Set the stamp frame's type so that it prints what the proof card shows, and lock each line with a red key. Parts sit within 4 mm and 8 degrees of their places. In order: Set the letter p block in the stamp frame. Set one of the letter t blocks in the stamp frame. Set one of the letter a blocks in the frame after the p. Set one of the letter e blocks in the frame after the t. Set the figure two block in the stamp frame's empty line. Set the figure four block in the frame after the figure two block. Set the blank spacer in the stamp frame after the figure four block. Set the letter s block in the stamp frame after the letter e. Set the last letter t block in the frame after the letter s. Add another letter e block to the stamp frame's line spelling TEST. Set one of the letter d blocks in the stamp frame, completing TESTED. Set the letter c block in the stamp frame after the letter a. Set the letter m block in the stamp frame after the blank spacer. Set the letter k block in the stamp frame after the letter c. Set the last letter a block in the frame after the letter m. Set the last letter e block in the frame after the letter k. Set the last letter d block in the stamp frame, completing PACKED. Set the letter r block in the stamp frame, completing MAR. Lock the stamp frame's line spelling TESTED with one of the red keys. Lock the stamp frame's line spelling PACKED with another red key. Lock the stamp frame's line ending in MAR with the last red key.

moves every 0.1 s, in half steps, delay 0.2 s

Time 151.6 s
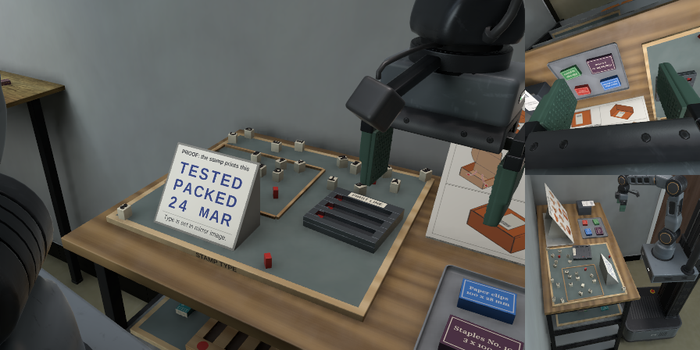C528 R539549334501600500421500561094e457479323

hold
B505500505
B518500515
B533501529
R504502507 B542501537
B540501535
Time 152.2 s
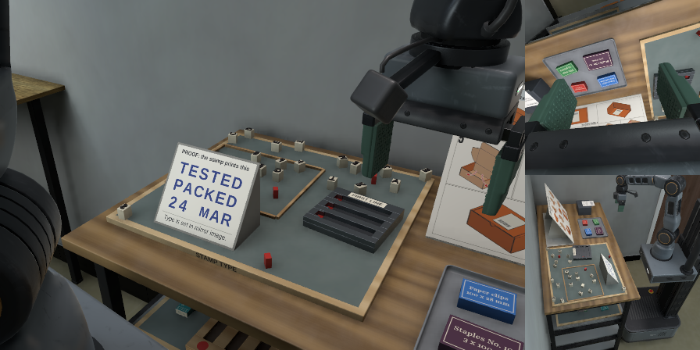C528 R542549344501600500419500558094e461479330

B528501524
B512500511
R498498494
hold
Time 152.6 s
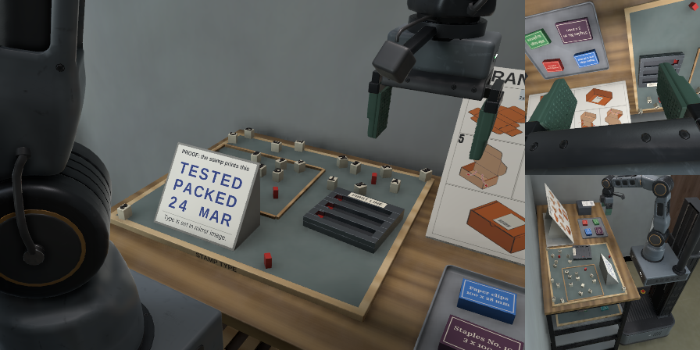C528 R547549363500600500414500552094e467479342

R500500500
hold
hold
E497502
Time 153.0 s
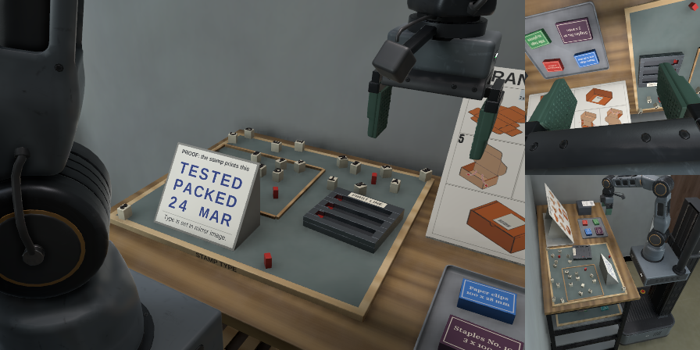C528 R546549362501600500415500552094e467479341

E482514
E460532
E446544
E451539
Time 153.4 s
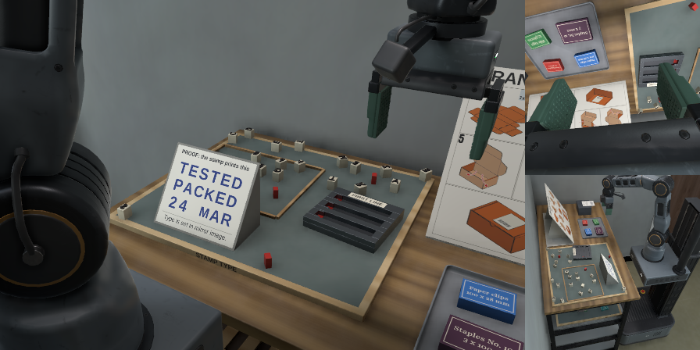C528 R546549362501600500415500552094e467479341

hold
hold
hold
hold
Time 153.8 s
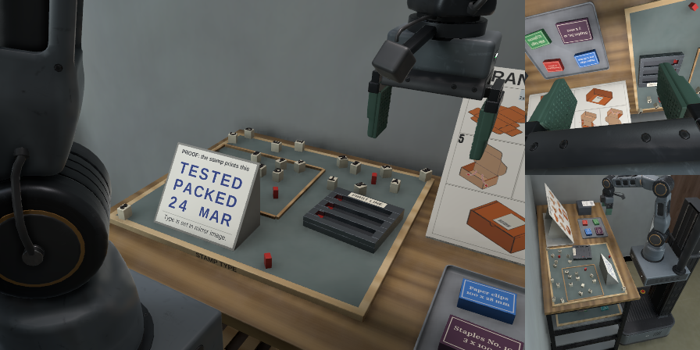C528 R546549362501600500415500552094e467479341

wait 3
R500502503500500500460
R498504509500496500460
R489514530500488500460
R482524553500482500500
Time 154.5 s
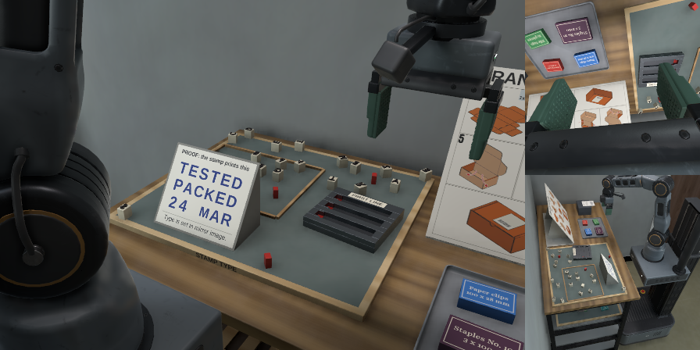C528 R546549362501600500414500551094e467479342

R475536582500472500500
R469546598500466500460
R466550607500462500460
R466550607500462500462
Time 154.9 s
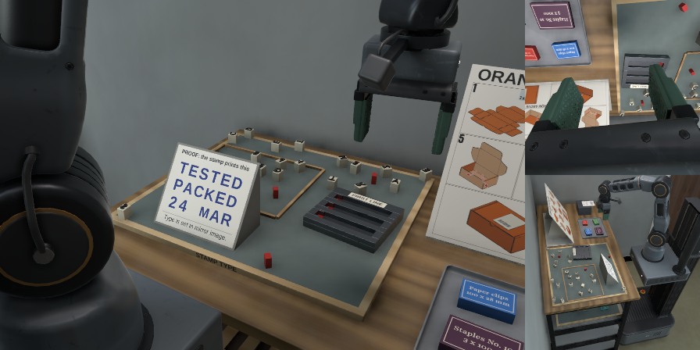C528 R541556378501600500406501534067e468480345

R466550607501464501500
R466550607501462501500
R466548607501462501500
R468550608503462500500
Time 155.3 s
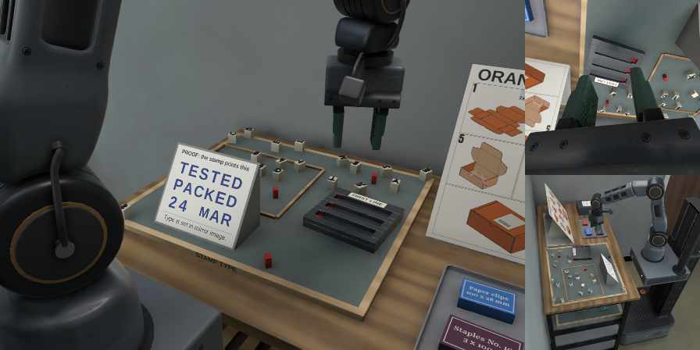C528 R534567401500600499400500506031e473482354

R468550608501462499500
R468550608500462500500
R467550610501464501500
R468550608501464501500
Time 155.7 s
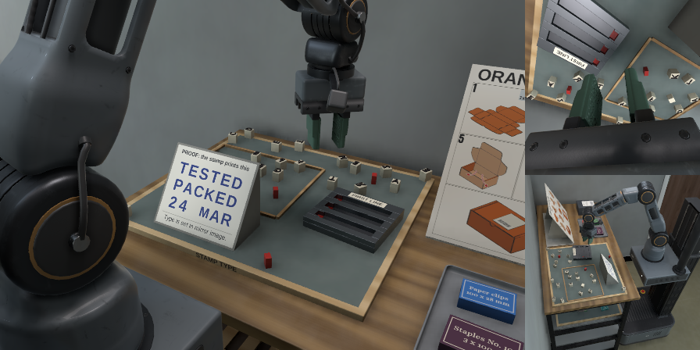C528 R527578424500600499402500478029e478489368

R466550607503462500500
R468550608503462500500
R468550608500462500500
R469548604500464500500
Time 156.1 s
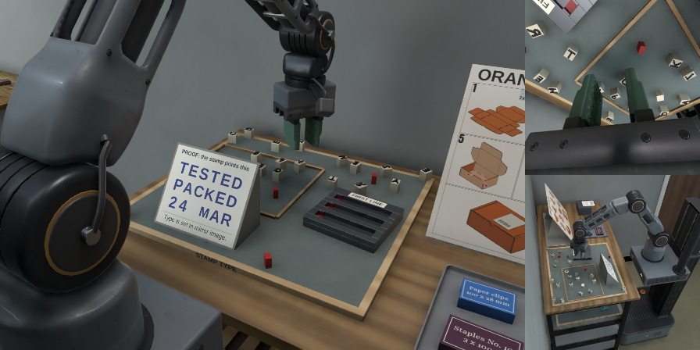C528 R520588447500600500412500453029e481499384

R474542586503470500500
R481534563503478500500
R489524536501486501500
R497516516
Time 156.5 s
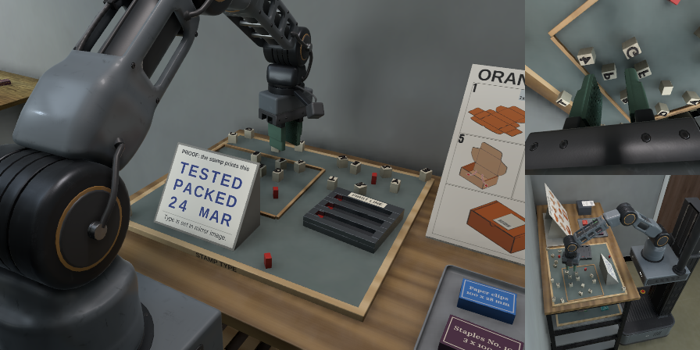C528 R514597466500600500425500434029e481512397

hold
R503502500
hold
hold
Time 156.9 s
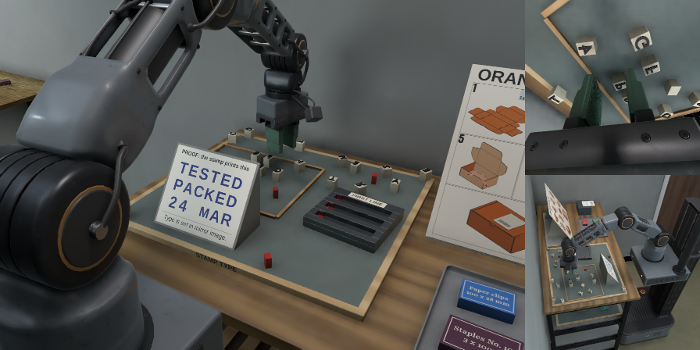C528 R514599468500600500426500432029e481515398

R497498500500498500500
R493494505501494499500
R482494511501480499500
R474496514500470500500
R478502513500478500500
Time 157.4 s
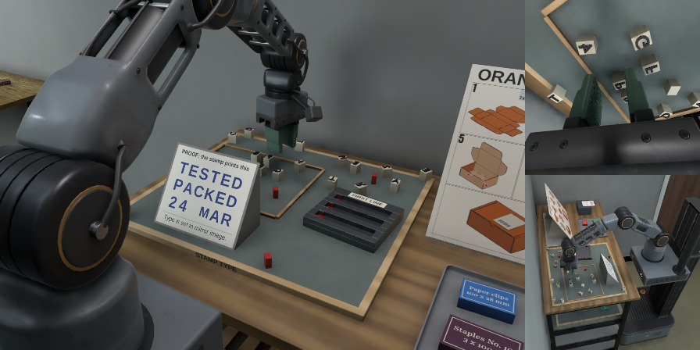C528 R513599468500600501429501430029e480514398

R489506506500490500500
hold
R500502500
hold
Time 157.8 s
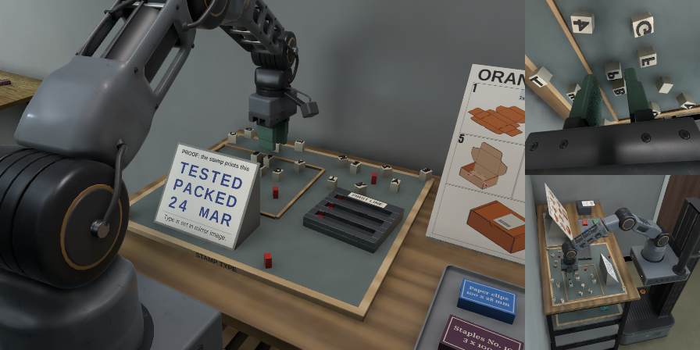C528 R509599471500600500439500421029e479515399

hold
R499516501
R497534503500498500500
R497540503
R500534503
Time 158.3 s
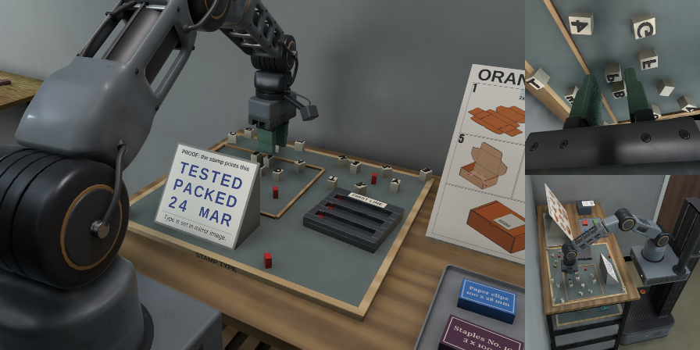C528 R509603471500600500440500420029e479517400

R500524500
R500516500
hold
R500502500
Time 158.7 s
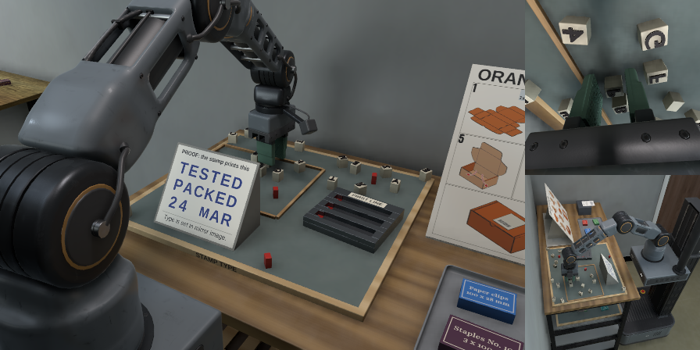C528 R509609471500600500440500420029e480520402

R500500500499500501484
hold
R500502500
hold
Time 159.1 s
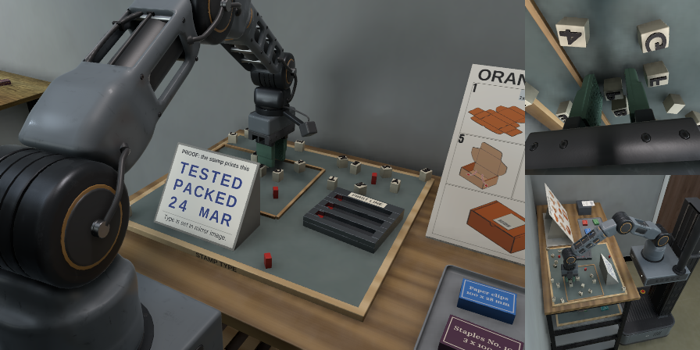C528 R509609471500600500440500420024e480520402

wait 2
R500502500500500500493
R500502500499500499504
hold
R500502500500500500500
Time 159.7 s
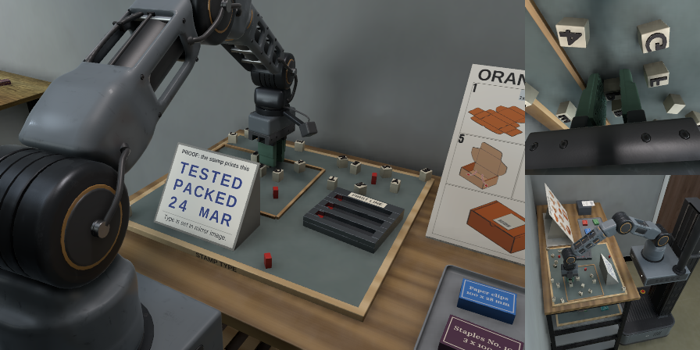C528 R509609471500600500440500420019e480520402

hold
hold
hold
R500486500
R503468497
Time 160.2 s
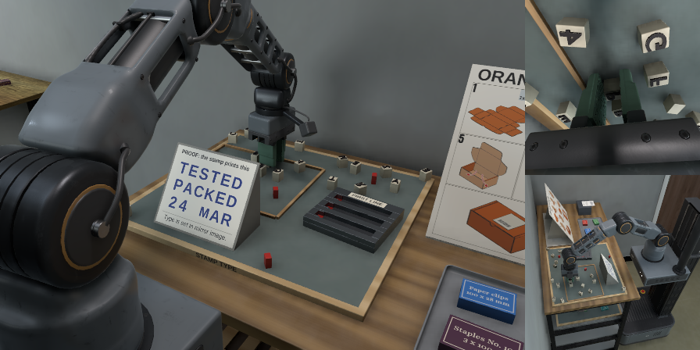C528 R509609471500600500440500420019e480520402

R512452484
R525450466
R543464442
R559484419
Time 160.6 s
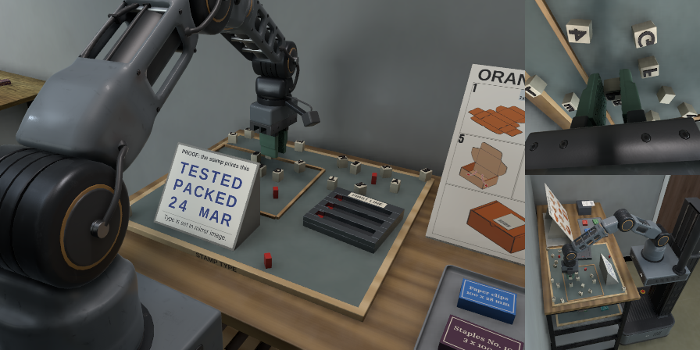C528 R511601468500600500440500420019e480514398

R567494407
R569496401
R569496401
R571498402
